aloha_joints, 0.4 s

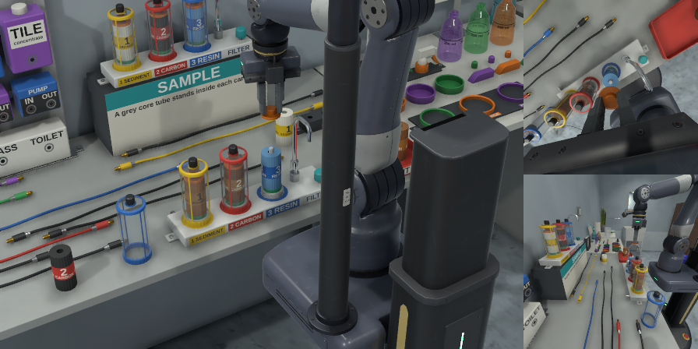R joints -7 -2 106 0 75 -155, 335 36 1042, 0 0 -100, -31 -95 0, 22. Torso joints 461. Base. Camera -965 821 1949, 70 -41 -58, -52 -86 -2
[-0.126, -0.033, 1.856, 0.003, 1.313, -2.700, 0.20, 0.461, 0.000, 0.000, 0.000]

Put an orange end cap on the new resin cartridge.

[-0.127, -0.027, 1.871, 0.003, 1.292, -2.699, 0.01, 0.461, 0.000, 0.000, 0.000]
